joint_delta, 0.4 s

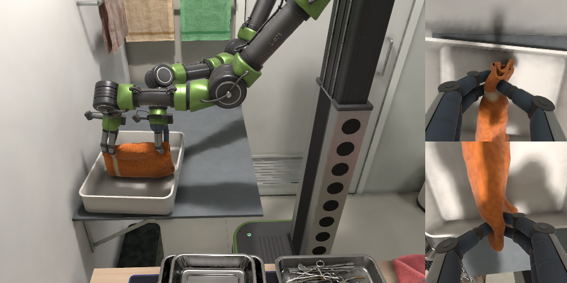R joints -35 24 73 32 -71 126, 524 153 134, 0 0 -100, -8 -100 0, 6, tips 0 -11 142, 12 13 145, -12 13 145. L joints -2 31 60 38 -83 81, 696 141 134, 21 3 -98, -7 -100 -4, 4, tips 0 8 141, 12 -13 146, -12 -15 147. Torso joints 845. Base. Camera 381 1083 781, -3 -83 -56, -100 3 -1

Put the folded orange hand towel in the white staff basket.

R454565283532679431494t500523487i500480490m500479490 L543518366486586382496t500478487i500524488m500526487 B500500500
